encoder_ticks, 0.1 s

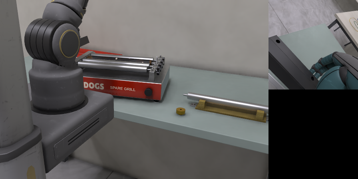R joints 4 38 43 82 -2 60 -71, 456 256 171, 5 -22 -97, -20 95 -22, 32, tips 13 17 104, 18 61 105, 3 61 106. Torso joints 543. Base. Camera -446 -456 398, 84 40 -36, 43 -90 1
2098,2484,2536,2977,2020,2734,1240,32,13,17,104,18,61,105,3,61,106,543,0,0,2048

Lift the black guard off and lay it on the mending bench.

1970,2544,2495,2908,1962,2720,1329,17,14,35,100,17,50,103,4,55,104,543,0,0,2048
